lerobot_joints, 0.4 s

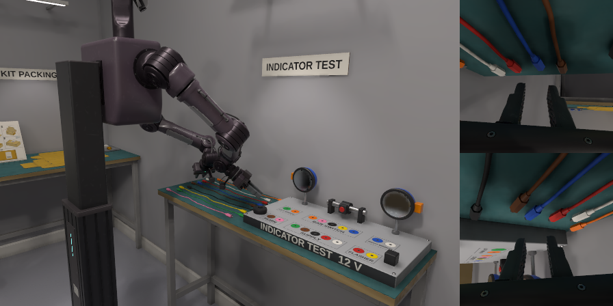R joints 42 23 -79 71 -38 -89 -25, 538 -212 856, 45 -65 -61, 82 57 0, 26. L joints 44 8 -69 47 -61 -91 -1, 540 209 849, 27 74 -62, -94 34 0, 27. Torso joints 865. Base. Camera -464 -1091 1316, 67 71 -21, 73 -68 1
{"right_j1.pos": 41.9, "right_j2.pos": 22.8, "right_j3.pos": -78.6, "right_j4.pos": 70.9, "right_j5.pos": -37.9, "right_j6.pos": -89.0, "right_j7.pos": -25.0, "right_grip.pos": 23, "left_j1.pos": 44.0, "left_j2.pos": 8.4, "left_j3.pos": -68.7, "left_j4.pos": 47.5, "left_j5.pos": -61.1, "left_j6.pos": -91.0, "left_j7.pos": -0.6, "left_grip.pos": 25, "t1.pos": 865.1, "forward.pos": 0.0, "left.pos": 0.0, "turn_left.pos": 0.0}

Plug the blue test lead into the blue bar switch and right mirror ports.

{"right_j1.pos": 41.9, "right_j2.pos": 22.7, "right_j3.pos": -78.6, "right_j4.pos": 71.0, "right_j5.pos": -37.9, "right_j6.pos": -89.1, "right_j7.pos": -25.0, "right_grip.pos": 23, "left_j1.pos": 45.7, "left_j2.pos": 5.1, "left_j3.pos": -77.0, "left_j4.pos": 39.8, "left_j5.pos": -52.5, "left_j6.pos": -83.4, "left_j7.pos": -4.0, "left_grip.pos": 25, "t1.pos": 865.1, "forward.pos": 0.0, "left.pos": 0.0, "turn_left.pos": 0.0}
